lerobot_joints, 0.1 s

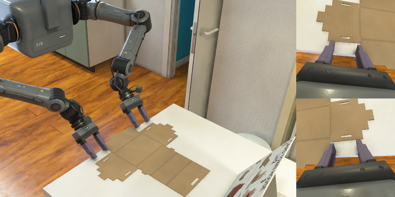R joints 81 46 -105 100 -31 -40 -60, 636 -200 19, 72 7 -69, 11 -99 1, 55. L joints 90 21 -116 94 -44 -44 -29, 626 68 19, 73 -4 -69, -6 -100 0, 55. Torso joints 457. Base. Camera 1488 -901 987, -55 64 -54, 75 66 3
{"right_j1.pos": 81.1, "right_j2.pos": 45.5, "right_j3.pos": -104.6, "right_j4.pos": 100.0, "right_j5.pos": -31.1, "right_j6.pos": -40.1, "right_j7.pos": -60.2, "right_grip.pos": 59, "left_j1.pos": 90.3, "left_j2.pos": 20.7, "left_j3.pos": -115.6, "left_j4.pos": 94.1, "left_j5.pos": -43.9, "left_j6.pos": -44.4, "left_j7.pos": -28.9, "left_grip.pos": 59, "t1.pos": 457.0, "forward.pos": 0.0, "left.pos": 0.0, "turn_left.pos": 0.0}

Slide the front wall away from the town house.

{"right_j1.pos": 80.9, "right_j2.pos": 48.3, "right_j3.pos": -105.4, "right_j4.pos": 107.4, "right_j5.pos": -32.0, "right_j6.pos": -44.5, "right_j7.pos": -57.2, "right_grip.pos": 60, "left_j1.pos": 90.3, "left_j2.pos": 22.7, "left_j3.pos": -115.4, "left_j4.pos": 100.7, "left_j5.pos": -46.5, "left_j6.pos": -47.3, "left_j7.pos": -26.1, "left_grip.pos": 60, "t1.pos": 457.0, "forward.pos": -0.1, "left.pos": 0.1, "turn_left.pos": 0.0}
